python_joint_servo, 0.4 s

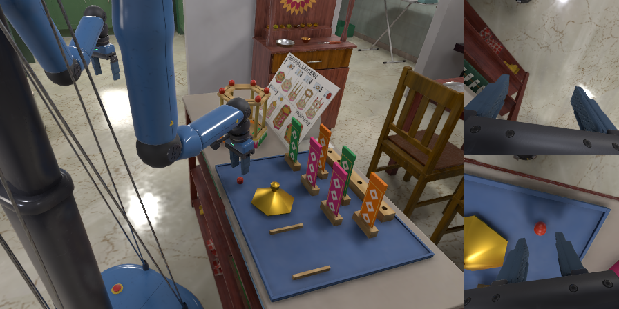R joints 6 -8 98 -2 -84 15, 400 -253 879, 9 -4 -100, 36 93 0, 42. L joints 27 17 96 0 -114 -27, 482 418 1041, 0 0 -100, 0 100 0, 94. Torso joints 842. Base. Camera -376 -631 1535, 72 38 -57, 49 -87 3
right.servo_j([0.098, -0.147, 1.708, -0.027, -1.466, 0.266])
right.gripper.move(0.042)
left.servo_j([0.466, 0.305, 1.679, 0.000, -1.985, -0.466])
left.gripper.move(0.094)
torso.move(0.842)
base.move(0.000, 0.000, 0.000)

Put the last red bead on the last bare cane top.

right.servo_j([0.104, -0.150, 1.666, -0.026, -1.414, 0.249])
left.servo_j([0.467, 0.305, 1.680, 0.000, -1.985, -0.467])
